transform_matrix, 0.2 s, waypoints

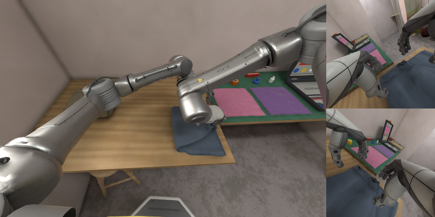R 487 -181 893, 20 -5 -98, 38 -92 13, 65, tips 12 11 134, 24 91 135, 7 92 135, -11 91 132. L 620 -172 892, -15 -13 -98, 0 99 -13, 64, tips 12 -11 134, 25 -91 136, 7 -91 135, -11 -92 131. Base. Head 3 48. Camera 136 3 1357, 67 3 -74, 5 -100 0
right matrix: 0.905 0.376 0.197 0.487 0.393 -0.918 -0.054 -0.181 0.161 0.127 -0.979 0.893; gripper: 0.065; thumb: 0.012 0.011 0.134; index: 0.024 0.091 0.135; middle: 0.007 0.092 0.135; ring: -0.011 0.091 0.132
left matrix: -0.989 0.000 -0.148 0.620 0.020 0.991 -0.132 -0.172 0.147 -0.133 -0.980 0.892; gripper: 0.064; thumb: 0.012 -0.011 0.134; index: 0.025 -0.091 0.136; middle: 0.007 -0.091 0.135; ring: -0.011 -0.092 0.131
base: 0.000 0.000 0.000
head: 0.049 0.830

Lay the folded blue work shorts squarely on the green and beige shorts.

right matrix: 0.953 0.260 0.156 0.453 0.274 -0.959 -0.075 -0.120 0.130 0.114 -0.985 0.896; thumb: 0.012 0.010 0.134; index: 0.024 0.092 0.135; middle: 0.007 0.091 0.135; ring: -0.012 0.091 0.132
left matrix: -0.990 -0.016 -0.142 0.612 0.003 0.992 -0.129 -0.105 0.143 -0.128 -0.981 0.896; thumb: 0.013 -0.010 0.134; index: 0.025 -0.090 0.135
head: 0.064 0.830
